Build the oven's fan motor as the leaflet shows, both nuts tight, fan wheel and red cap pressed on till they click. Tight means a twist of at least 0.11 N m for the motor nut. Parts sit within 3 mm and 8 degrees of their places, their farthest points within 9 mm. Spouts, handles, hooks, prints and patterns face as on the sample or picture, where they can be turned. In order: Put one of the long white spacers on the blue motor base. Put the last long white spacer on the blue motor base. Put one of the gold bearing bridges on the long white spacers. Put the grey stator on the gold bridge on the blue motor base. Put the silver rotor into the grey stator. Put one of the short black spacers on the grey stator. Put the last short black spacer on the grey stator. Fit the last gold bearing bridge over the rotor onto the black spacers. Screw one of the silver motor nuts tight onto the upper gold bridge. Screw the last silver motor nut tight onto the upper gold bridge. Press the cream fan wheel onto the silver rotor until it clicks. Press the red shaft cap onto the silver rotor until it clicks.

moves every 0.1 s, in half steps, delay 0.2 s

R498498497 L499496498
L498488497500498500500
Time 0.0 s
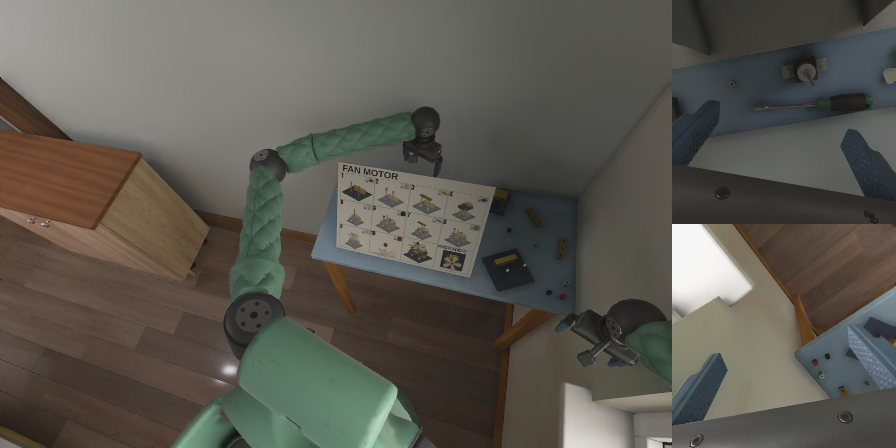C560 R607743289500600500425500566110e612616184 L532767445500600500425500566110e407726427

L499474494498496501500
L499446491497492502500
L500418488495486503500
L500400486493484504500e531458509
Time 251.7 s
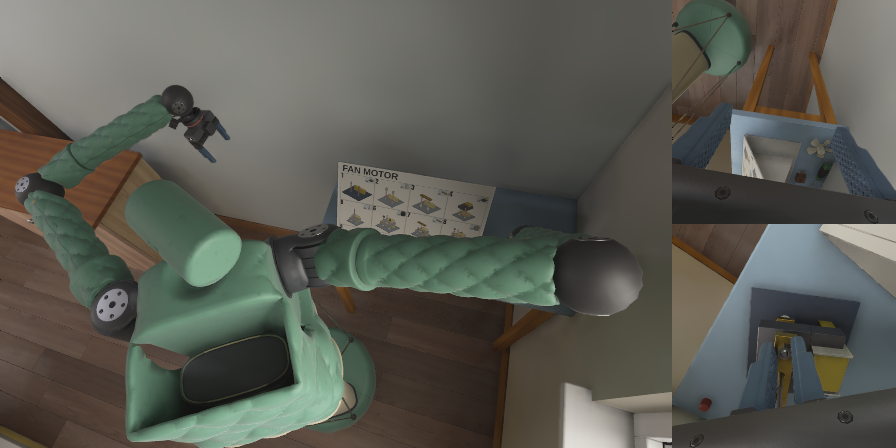C560 R594804361500600500441500581014e571642296 L363731456519598493536500593090e242697402

R497496497500390500500
R497496497500388500500
R499498498500388500500e504518489
R499498498500390500500
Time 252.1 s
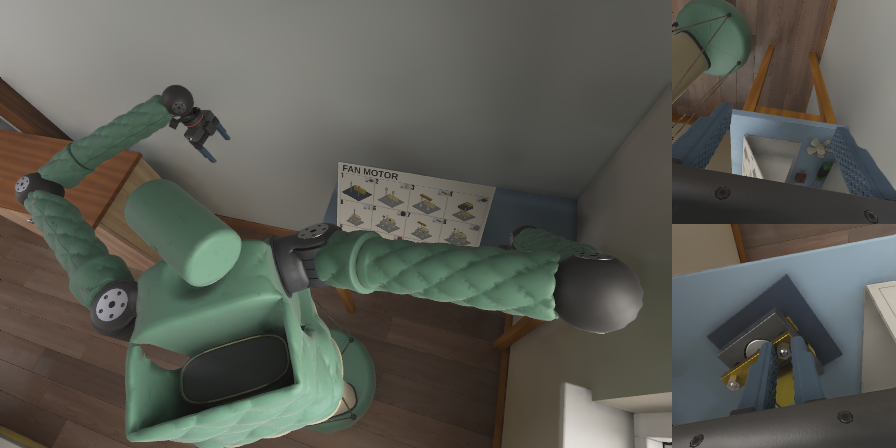C560 R594804361500600500401500513014e571646290 L363731456519598493536500593090e242697402

R499498498500388500500
R499496496500388500500e503514495
R499496498500388500500
R497496497500390500500e504516492
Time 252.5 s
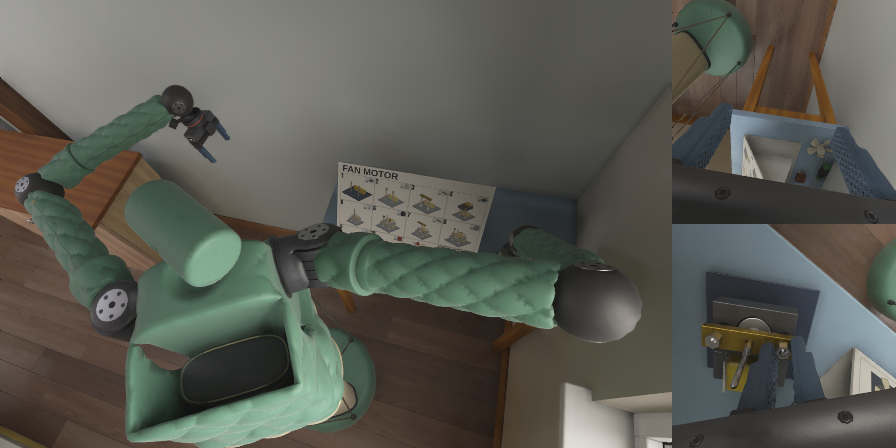C560 R594804361500600500422500438014e571648288 L363731456519598493536500593090e242697402

R497498497500392500500
R499498496500388500500e503514495
R500498497500396500500
R499496498500436500500
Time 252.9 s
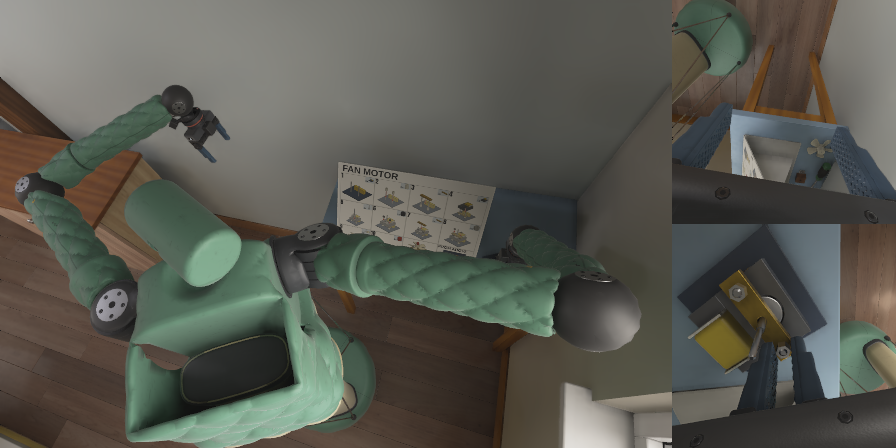C560 R594804361500600500491500400014e570650285 L363731456519598493536500593090e242697402

R499496498500476500500
hold
R497498497502500499492
hold
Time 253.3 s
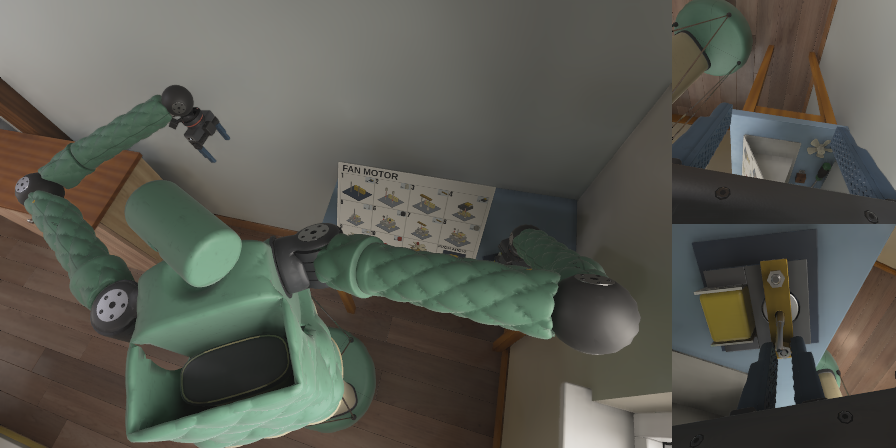C560 R594804361500600500530500405014e570651284 L363731456519598493536500593090e242697402

R499496496500500500500
hold
hold
hold
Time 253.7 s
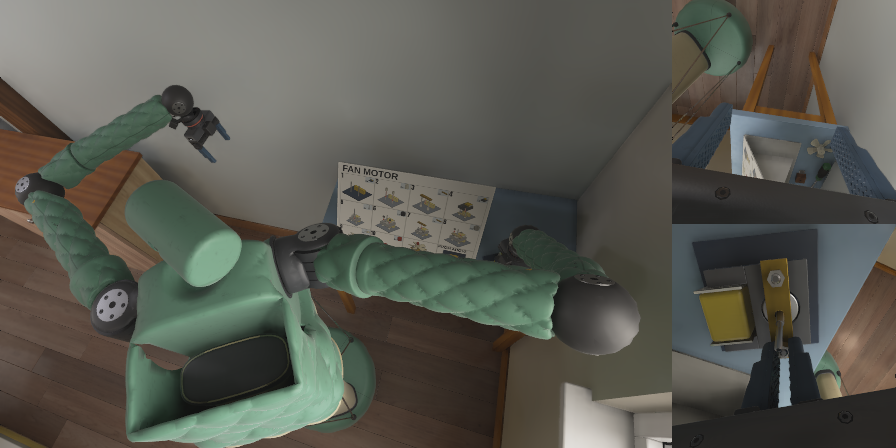C560 R594804361500600500530500405010e570651284 L363731456519598493536500593090e242697402

R500498497500544500504e506504508
R500498497500590500500
R500500497500612500500e508498519
R499502496500610500500e507498518
R499502496499612498500e507498518
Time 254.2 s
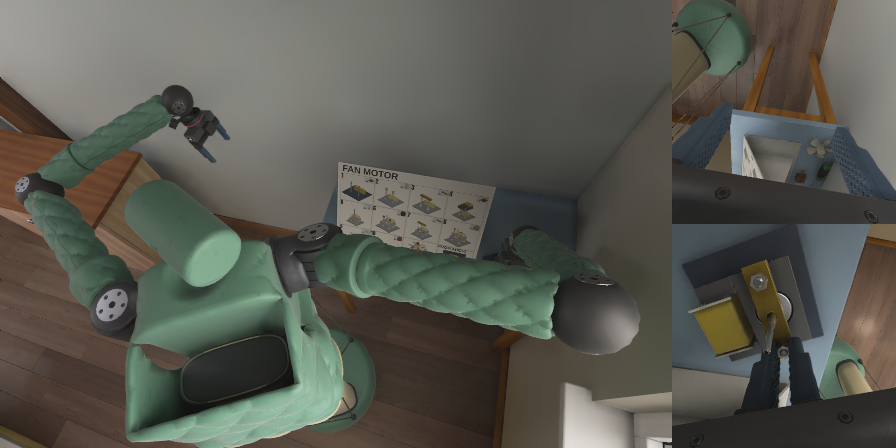C560 R594804361500600500499500400010e570651284 L363731456519598493536500593090e242697402

R499502496500612500500
R499502496500614500500
R499502496500610500500e508494522
R499502496500614500500
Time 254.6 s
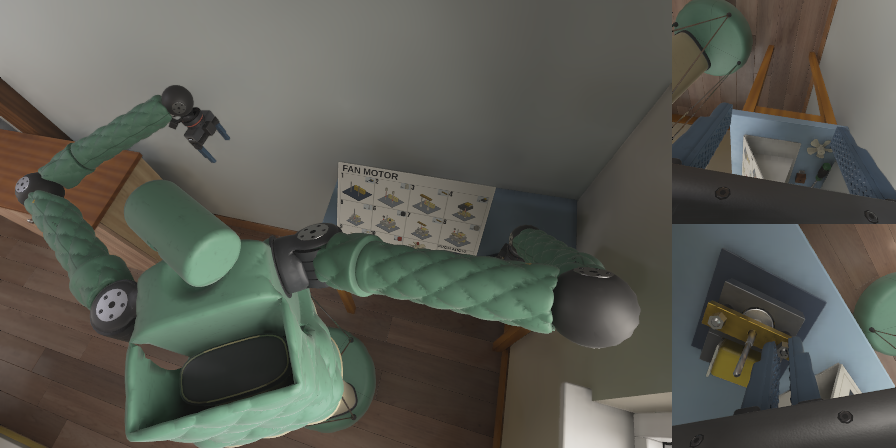C560 R594804361500600500427500431010e571649286 L363732456519598493536500593090e242697402

R499502496500612500500e508496525
R499502496500612500500
R499502496498610501500e509494526
R496502495498612501500e509494526
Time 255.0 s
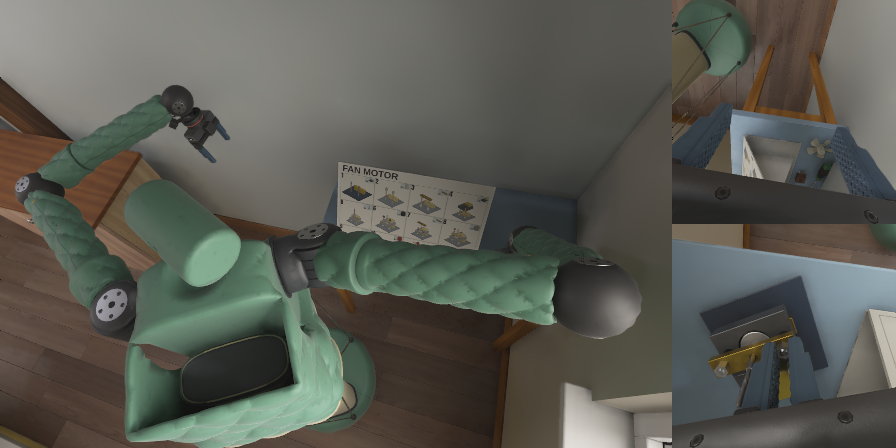C560 R594804361500600501400500505010e571647289 L363732456519598493536500593090e242697402

R496502495500614500500
R496502495500612500500e507490533
R496502495500612500500
R496502495500614500500e507492536
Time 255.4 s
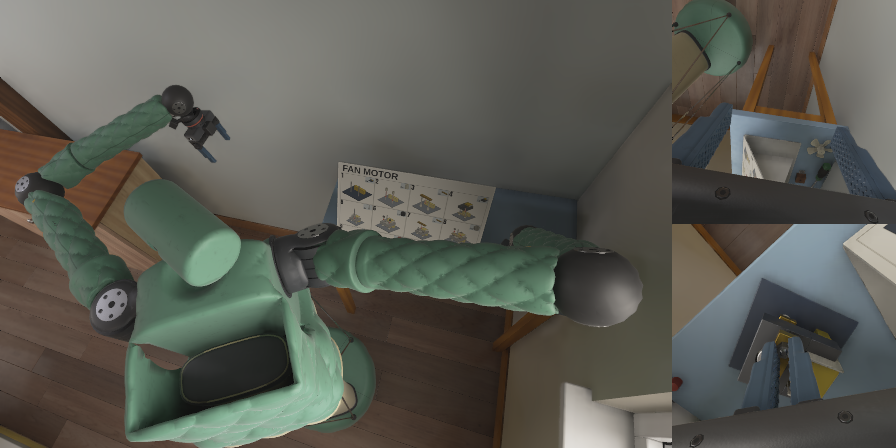C560 R594804361500600501434500575010e571644293 L363731456519598493536500593090e242697402

R496502495500612500500
R497502497498610501500
R497502497498612501500e509488545
R497502497500612500500
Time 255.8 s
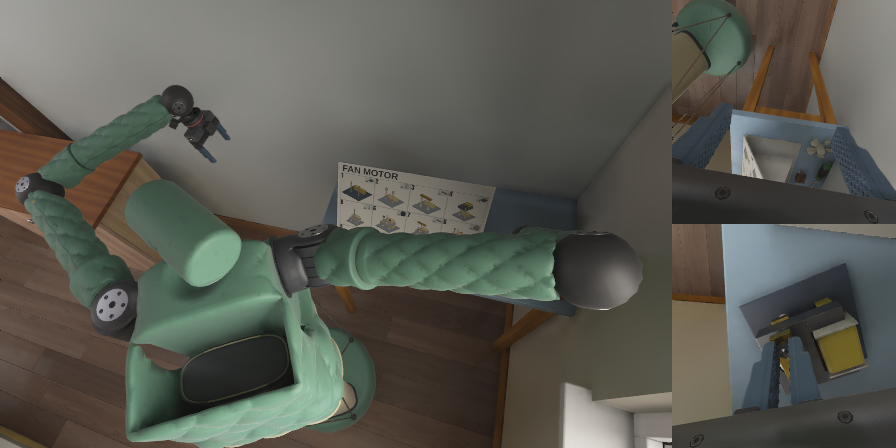C560 R594804361501600500508499600010e571641298 L363732456519598493536500593090e242697402

R497502497502610499500
R497502497500584500500
R497500497500556500500e506496529
R497500497500542500500
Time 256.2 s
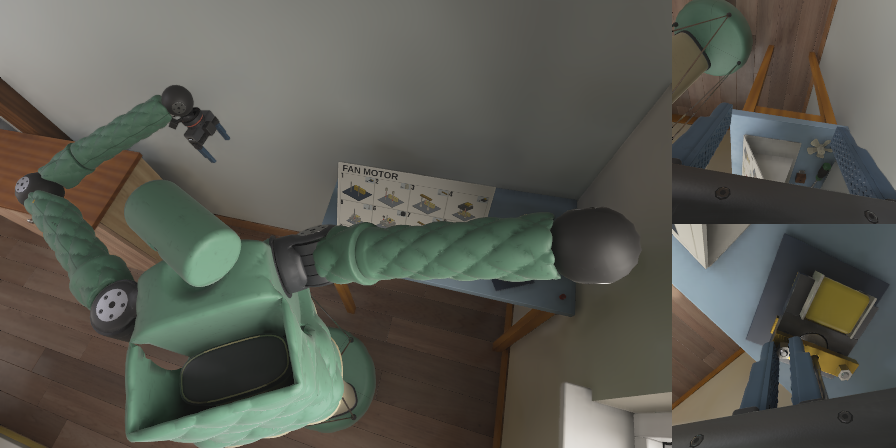C560 R594804361501600500576499565012e572637307 L363731456519598493536500593090e242697402

R497500497500538500500
R497500497500538500500
R497500497500538500500
R497500497500536500500
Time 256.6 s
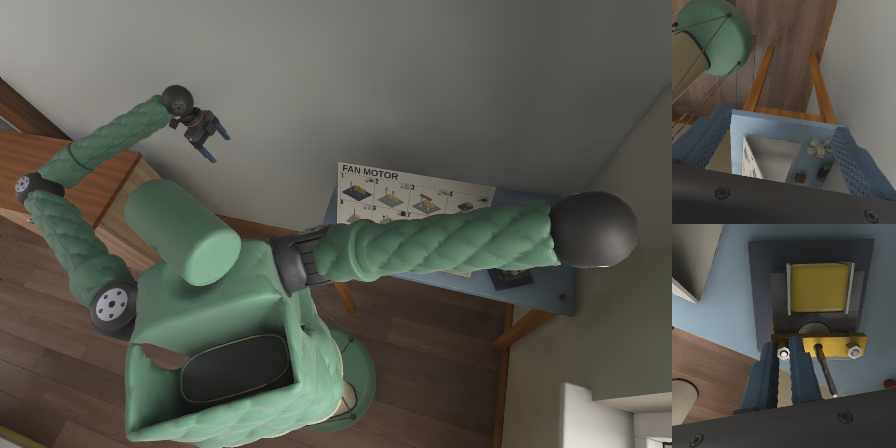C560 R594804361500600500594500535011e572635311 L363731456519598493536500593090e242697402

R497500497500536500500
R497500497500534500500
R497500497500534500500
R497500497500536500500
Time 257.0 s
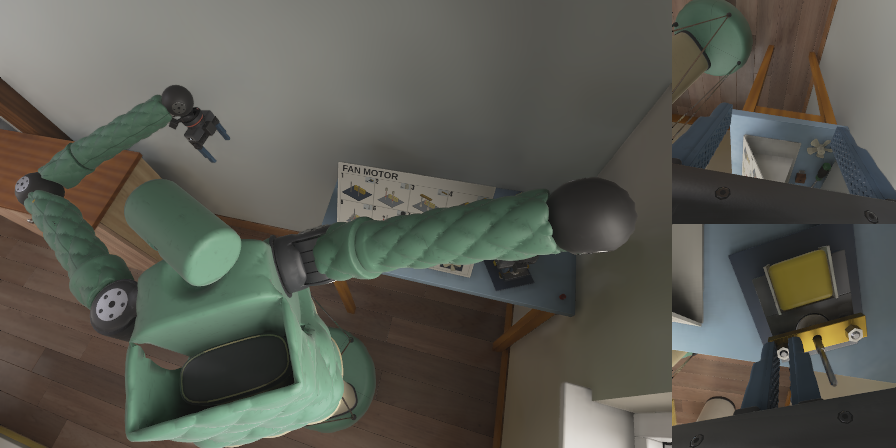C560 R594804361500600500600500508010e572633316 L363731456519598493536500593090e242697402

R497500497500536500500e501492554
R497496497500492500500e504506502
hold
hold
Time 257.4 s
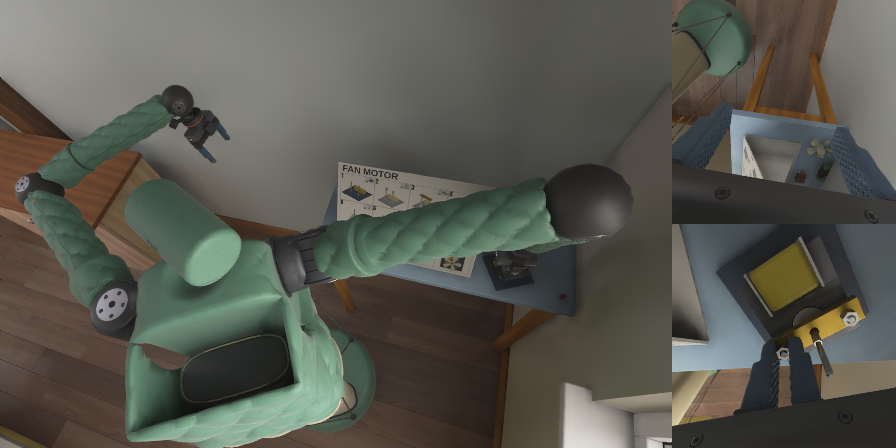C560 R594804361500600500599500484011e571631322 L363731456519598493536500593090e242697402

R499496496
hold
R499498498
R499500498e504504520
